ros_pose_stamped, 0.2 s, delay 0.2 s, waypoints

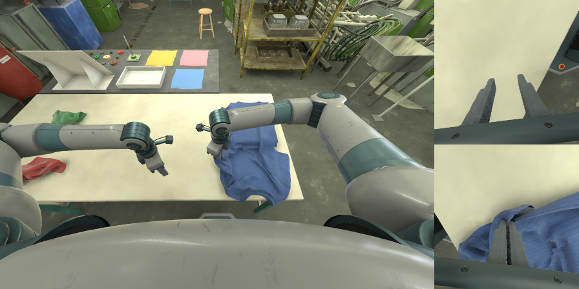R 449 -10 920, 0 0 -100, 87 -50 0, 3. L 380 248 938, 0 0 -100, -87 -50 0, 43. Base. Head 0 58. Camera 125 1 1558, 53 0 -85, 0 -100 0
right_pose: {position: {x: 0.4490, y: -0.0102, z: 0.9200}, orientation: {x: 0.865, y: 0.502, z: -0.002, w: 0.001}}
right_gripper: {position: 0.0034}
left_pose: {position: {x: 0.3802, y: 0.2475, z: 0.9377}, orientation: {x: -0.866, y: 0.499, z: 0.001, w: 0.002}}
left_gripper: {position: 0.0430}
base: {forward: 0.0000, left: 0.0000, turn_left: 0.000}
head: {pan: -0.002, tilt: 1.011}

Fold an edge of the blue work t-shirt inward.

right_pose: {position: {x: 0.4451, y: 0.0458, z: 0.8780}, orientation: {x: 0.865, y: 0.501, z: -0.002, w: 0.000}}
right_gripper: {position: 0.0000}
left_pose: {position: {x: 0.3800, y: 0.2469, z: 0.9387}, orientation: {x: -0.868, y: 0.496, z: 0.000, w: 0.002}}
base: {forward: 0.0005, left: 0.0001, turn_left: 0.000}
head: {pan: -0.011, tilt: 1.002}
